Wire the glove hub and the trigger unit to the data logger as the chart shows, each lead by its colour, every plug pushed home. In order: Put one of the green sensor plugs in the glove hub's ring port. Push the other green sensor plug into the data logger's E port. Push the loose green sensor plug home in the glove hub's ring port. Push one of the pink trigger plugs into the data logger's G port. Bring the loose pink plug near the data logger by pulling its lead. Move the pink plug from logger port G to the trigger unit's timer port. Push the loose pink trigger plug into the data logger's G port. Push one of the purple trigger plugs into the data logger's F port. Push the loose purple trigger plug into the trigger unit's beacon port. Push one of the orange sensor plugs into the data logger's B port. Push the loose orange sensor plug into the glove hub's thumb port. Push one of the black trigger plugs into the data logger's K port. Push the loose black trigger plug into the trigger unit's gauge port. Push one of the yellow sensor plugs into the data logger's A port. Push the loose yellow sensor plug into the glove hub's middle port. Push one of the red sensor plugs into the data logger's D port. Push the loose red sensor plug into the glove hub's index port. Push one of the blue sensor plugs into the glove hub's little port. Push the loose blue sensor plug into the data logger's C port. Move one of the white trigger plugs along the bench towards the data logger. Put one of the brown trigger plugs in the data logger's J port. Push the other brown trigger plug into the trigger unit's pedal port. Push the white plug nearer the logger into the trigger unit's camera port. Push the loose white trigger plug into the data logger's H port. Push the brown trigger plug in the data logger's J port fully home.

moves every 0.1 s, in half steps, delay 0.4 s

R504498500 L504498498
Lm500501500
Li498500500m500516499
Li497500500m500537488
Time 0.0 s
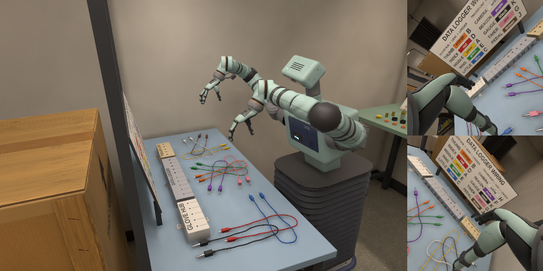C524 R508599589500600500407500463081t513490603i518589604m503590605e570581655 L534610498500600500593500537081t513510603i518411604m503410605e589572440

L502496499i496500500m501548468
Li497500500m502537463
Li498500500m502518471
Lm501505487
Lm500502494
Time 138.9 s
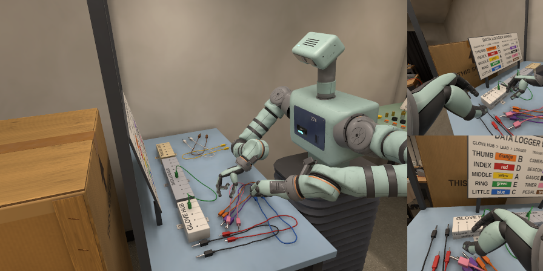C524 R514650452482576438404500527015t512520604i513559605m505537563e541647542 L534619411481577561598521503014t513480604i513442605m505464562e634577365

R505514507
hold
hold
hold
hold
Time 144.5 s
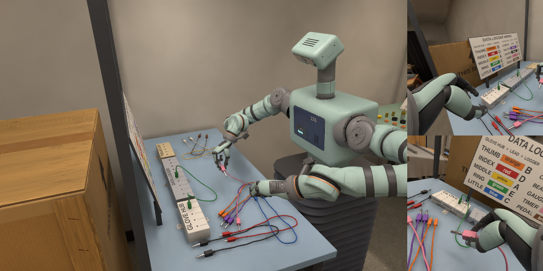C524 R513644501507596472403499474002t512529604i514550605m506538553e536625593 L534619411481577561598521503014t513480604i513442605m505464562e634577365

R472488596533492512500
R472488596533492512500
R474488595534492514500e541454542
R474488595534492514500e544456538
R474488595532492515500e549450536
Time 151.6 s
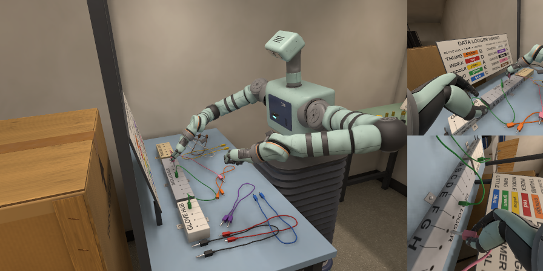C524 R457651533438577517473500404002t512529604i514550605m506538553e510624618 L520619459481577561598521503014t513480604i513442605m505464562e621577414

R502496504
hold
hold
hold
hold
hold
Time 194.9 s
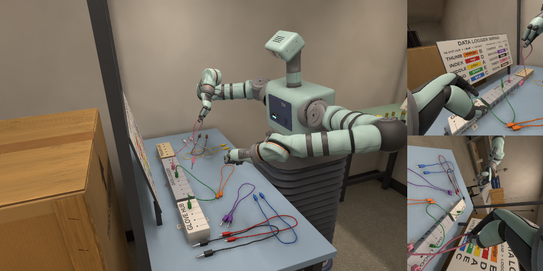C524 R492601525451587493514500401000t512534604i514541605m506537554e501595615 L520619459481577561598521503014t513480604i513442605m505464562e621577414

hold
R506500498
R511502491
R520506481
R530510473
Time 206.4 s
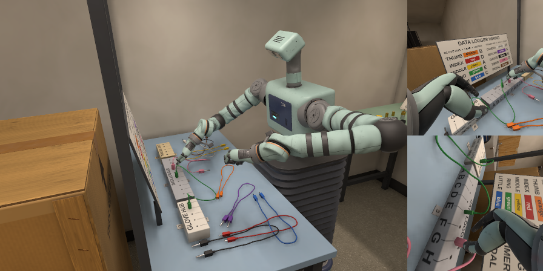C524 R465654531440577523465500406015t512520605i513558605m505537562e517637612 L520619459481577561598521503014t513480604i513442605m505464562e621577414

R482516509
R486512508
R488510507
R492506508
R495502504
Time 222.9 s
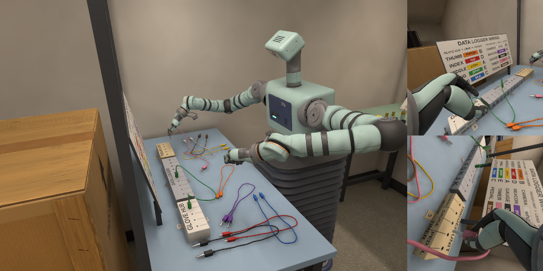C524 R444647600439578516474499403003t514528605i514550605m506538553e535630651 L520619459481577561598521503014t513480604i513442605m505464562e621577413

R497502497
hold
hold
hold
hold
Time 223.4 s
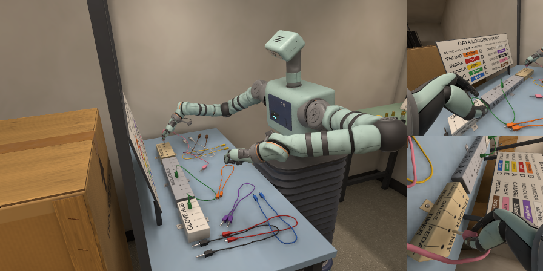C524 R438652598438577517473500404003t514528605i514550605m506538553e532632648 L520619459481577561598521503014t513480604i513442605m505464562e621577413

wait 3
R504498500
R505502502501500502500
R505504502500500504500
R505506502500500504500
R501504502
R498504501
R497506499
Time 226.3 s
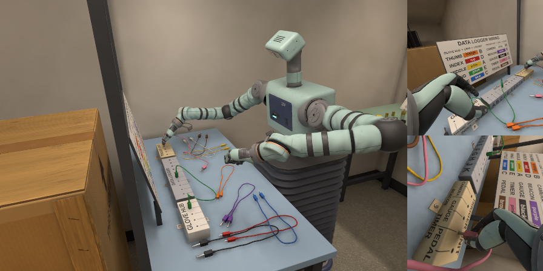C524 R438659599436575517473499404002t513529604i513550605m506538553e534635646 L520619459481577561598521503014t513480604i513442605m505464562e620577413

R499520503
R500514504
hold
hold
hold
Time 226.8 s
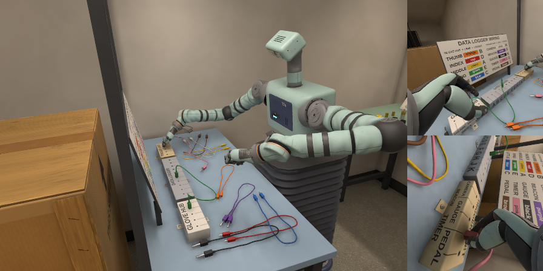C524 R438663599436575517473499404002t512529604i513550605m506538553e535637646 L520619459481577561598521503014t513480604i513442605m505464562e620577413

hold
R499508503
R501504502
R501498502
R503492501
R503490501
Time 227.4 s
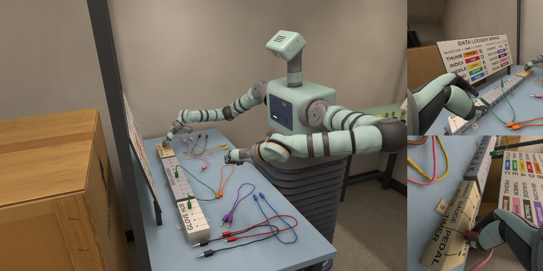C524 R438663599436575517473499404002t512529604i513550605m506538553e535637646 L520619459481577561598521503014t513480604i513442605m505464562e620578413

R503488501
hold
hold
hold
hold
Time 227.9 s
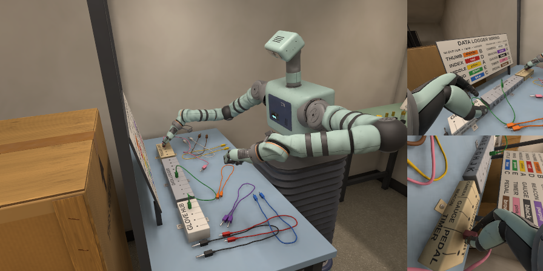C524 R438662599436575518473500404002t515529604i513550605m506538553e535636646 L520619459481577561598521503014t513480604i513442605m505464562e621577413

hold
hold
Rt503534481i508466479
hold
hold
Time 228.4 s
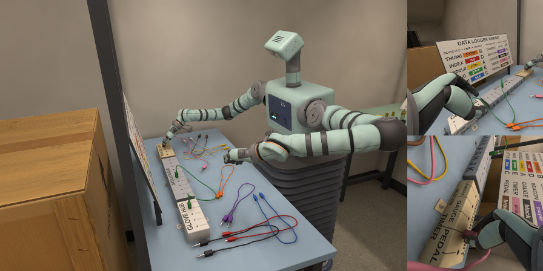C524 R438662599436575518473500404002t516529604i513550605m506538553e535636646 L520619459481577561598521503014t513480604i513442605m505464562e621577414

Rt501519493i504481492
Rt501500500i500500501
Rt500499500i500501500
Rt500499500i500501500
Rt499499499i500501499
Rt500498499i500502499
Rt498491499i500508499m500499504
Rm500499503
Rt498494500i500504500m500499507
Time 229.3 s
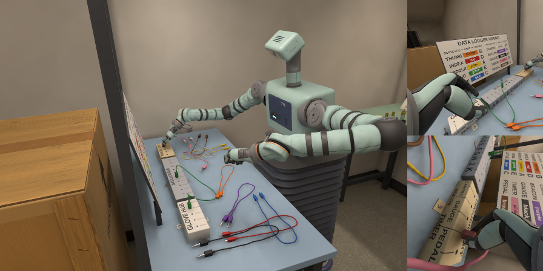C524 R438661599436575518473499404006t516527605i513553606m506538553e535636646 L520618459481577561598521503014t513480604i513442605m505464562e621577413

Rt498499500m500499506
Rm500500505
Rm500500503
hold
R501496502
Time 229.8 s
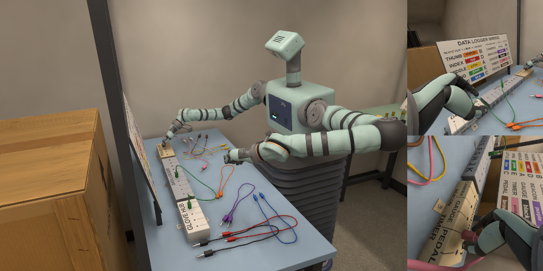C524 R438661599436575517473499404016t514519604i513560605m506537558e535636646 L520619459481577561598521503014t513480604i513442605m505464562e621577413

R503492501m500500501e500506496
R508486499
R516476496
R524464495
R534456494
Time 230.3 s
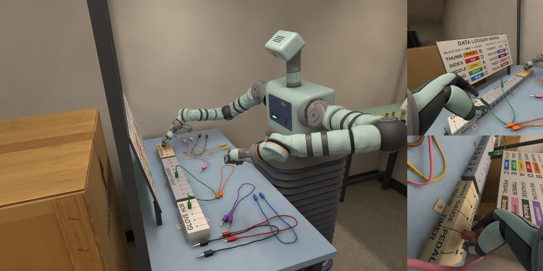C524 R438661599436575517473499404015t513520604i513559605m506536562e535636646 L520619459481577561598521503014t513480604i513442605m505464562e621577413

R544450497
R557448502
R572448512
R577452518e542478545
R576460521e547478541
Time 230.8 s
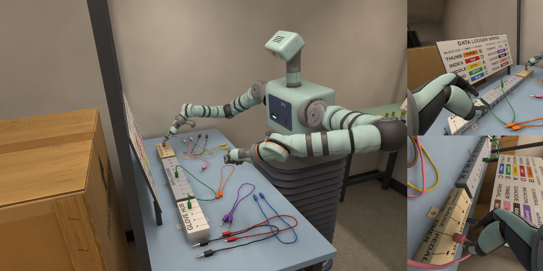C524 R446651597436575518473500404015t513520604i513559605m506536562e537634651 L520619459481577561598521503014t513480604i513442605m505464562e621577414

R564470519e542480534
R545480514
R523488508
R508494503
hold
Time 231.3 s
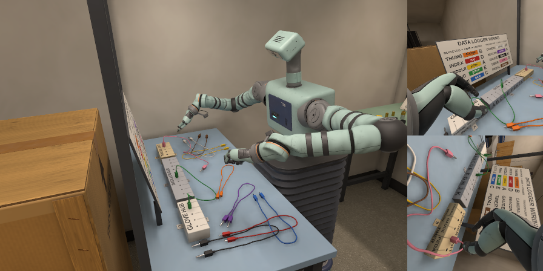C524 R465640601436575518473499404015t513520604i513559605m506536562e549627663 L520618459481577561598521503014t513480604i513442605m505464562e621577413

hold
hold
B500501500
B500509500
B500523500
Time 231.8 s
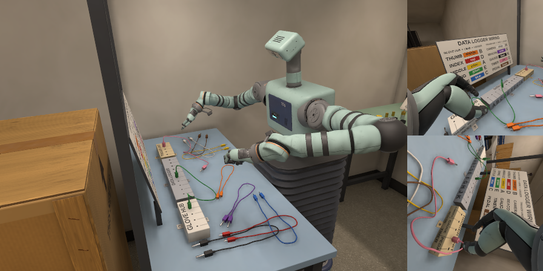C524 R468638602436575518473499404015t513520604i513559605m506536562e551626664 L520619459481577561598521503014t513480604i513442605m505464562e620577413

B500537499
B500547499
B501552500
B501549500
R500500506500500500500 B500541500
R499502513 B500528500
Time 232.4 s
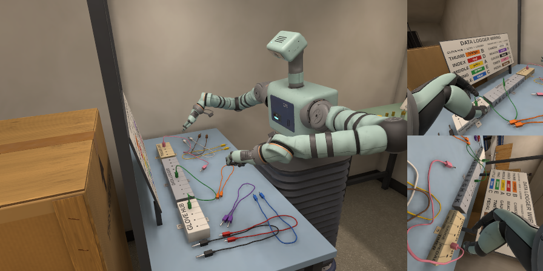C524 R471639592436575517473499404015t513520604i513559605m506536562e555626650 L523618449481578560598521503014t513480604i513442605m505464562e625577399

hold
hold
hold
hold
hold
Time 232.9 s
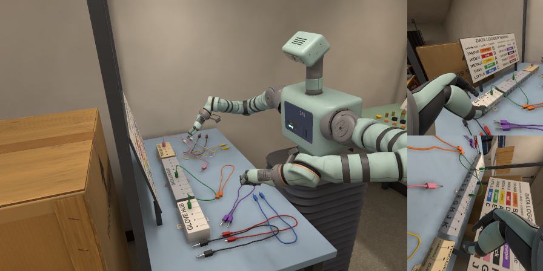C524 R478638569436575518473500404015t513520604i513559605m506536562e561626632 L530619425481577561598521503014t513480604i513442605m505464562e629577381

hold
hold
hold
hold
hold
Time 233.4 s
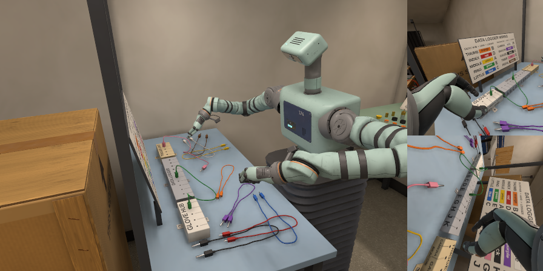C524 R477639571436575518473500404015t513520604i513559605m506536562e561626632 L529619427481577561598521503014t513480604i513442605m505464562e629577381

R504498498498506496500t500499500
R507498495496512491500
R510498494493522483500
R514500492489532474500
R516500491485540469500
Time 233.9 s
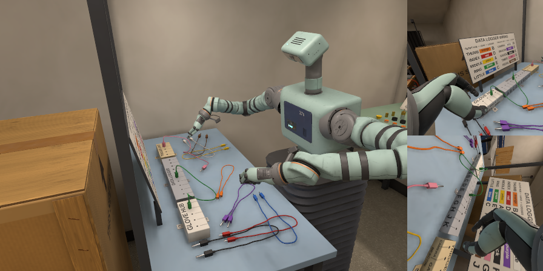C524 R477639571437575518472499404015t513520604i513559605m506536562e560626632 L529619427481577561598521503014t513480604i513442605m505464562e629577381

R518502491479544465500
R518502491476546467500
R518504492472548468500e485494495
R519508494469548472500e493502494
R517512495468548474500e502506499
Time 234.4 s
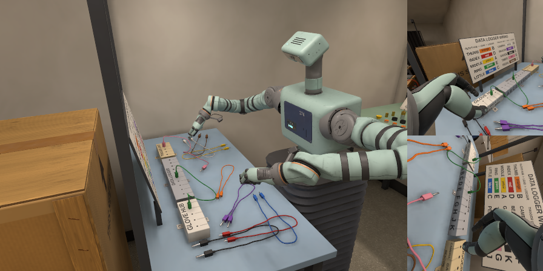C524 R481640569461589524446499416016t513519604i513559605m506536562e553621632 L529619427481577561598521503014t513480604i513442605m505464562e629577382

R516514498465548478500e513516499
R514516498462548481500
R517516499462548486500
R519516499461548488500
R519518499460548493500
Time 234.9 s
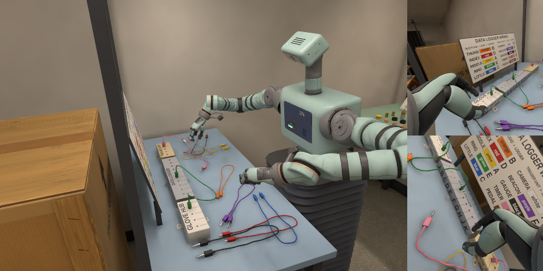C524 R487643566496600506414499449016t513519604i513559605m506536562e553621631 L529619427481577561598521503014t513480604i513442605m505464562e630577382

R521520498459548495500
R523522497459546500500e568572476
R524528496461546505500
R528534495460548508500
R530538494461546512500
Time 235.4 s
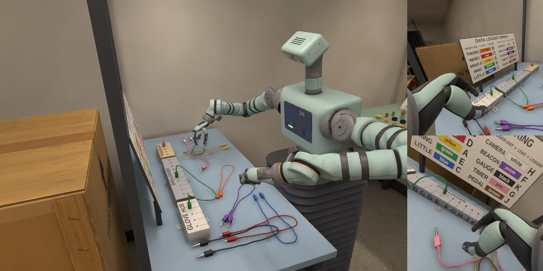C524 R491649564502595467400500494016t513519604i513559605m506536562e565632631 L529619427481577561598521503014t513480604i513442605m505464562e630577381

R529538492467542514500
R525532492473536513500
R519524494482526509500
R512514497490516506500
R506506498
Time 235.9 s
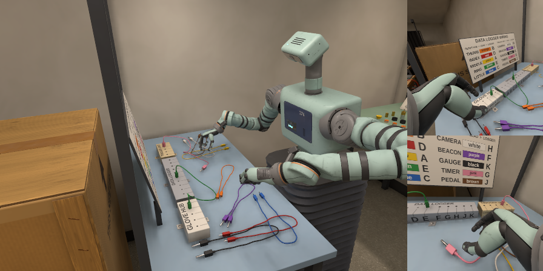C524 R497657562475575439408500538016t513519604i513559605m506536562e592654615 L529619427481577561598521503014t513480604i513442605m505464562e629577381

R501502502498502501500
hold
hold
R503496501
hold
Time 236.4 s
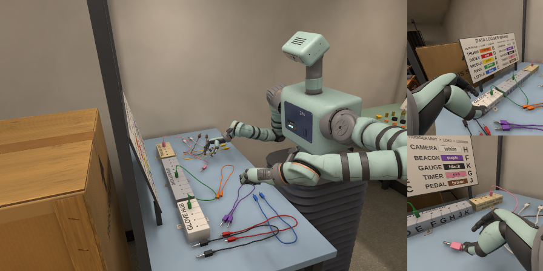C524 R500662560459565436416500554016t513519604i513559605m506536562e603659604 L529619427481577561598521503014t513480604i513442605m505464562e629577381

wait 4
R502498499
hold
hold
R501498502
hold
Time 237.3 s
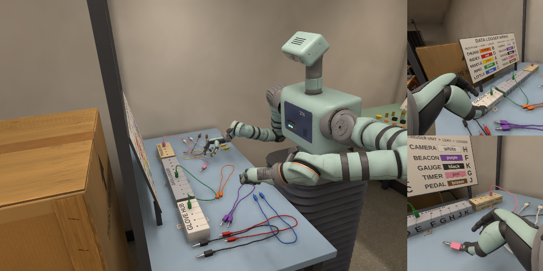C524 R500662560459565436416500554016t513519604i513559605m506536562e603659604 L529619427481577561598521503014t513480604i513442605m505464562e629577381

R499500498
R494506492502500499500
R488514481504500498500
R482522471505500496500
R478528468507500495500
R482530471507500497500
R488526481
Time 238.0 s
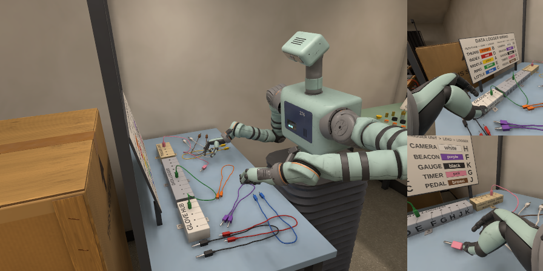C524 R499663559459565436416500554016t513519604i513559605m506536562e601660602 L529619427481577561598521503014t513480604i513442605m505464562e629577381

R495522493502500499500
R502518499
R503512501
R501504502
R501500502
